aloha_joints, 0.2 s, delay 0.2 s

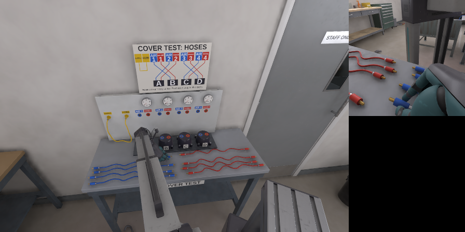R joints 47 76 205 -33 -113 -169, 333 -505 883, -43 -46 -78, -69 72 -5, 0, tips 18 37 122, 16 63 122, 7 33 80, -8 30 74, -17 28 66. Torso joints 699. Base. Head -64 35. Camera -9 90 1696, 35 -74 -58, -90 -43 0
[0.818, 1.329, 0.205, -0.581, -1.974, -2.945, 0.00, 0.018, 0.037, 0.122, 0.016, 0.063, 0.122, 0.007, 0.033, 0.080, -0.008, 0.030, 0.074, -0.017, 0.028, 0.066, 0.699, 0.000, 0.000, 0.000, -1.123, 0.615]

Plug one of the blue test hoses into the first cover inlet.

[0.792, 1.373, 0.191, -0.556, -1.980, -2.948, 0.13, 0.016, 0.026, 0.122, 0.015, 0.071, 0.123, 0.007, 0.035, 0.085, -0.009, 0.031, 0.076, -0.018, 0.030, 0.068, 0.699, 0.000, 0.000, 0.000, -1.123, 0.615]
